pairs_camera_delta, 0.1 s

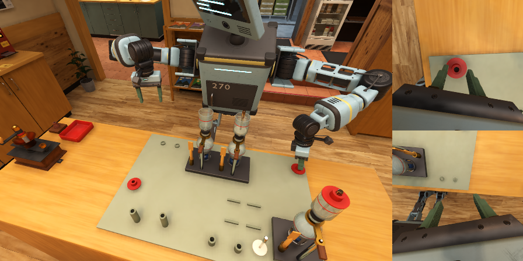R -197 -137 829, 2 74 67, -100 6 -4, 72. L 470 146 844, 23 79 56, -48 60 -64, 43. Base. Camera 750, -1 -73 -68

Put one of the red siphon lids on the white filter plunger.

R: position x=+0 y=+0 z=+0 | L: position x=+1 y=+1 z=+2 rotation rx=+0.0 ry=+0.1 rz=+0.1 | base forward=+0 left=+0 turn_left=+0.0
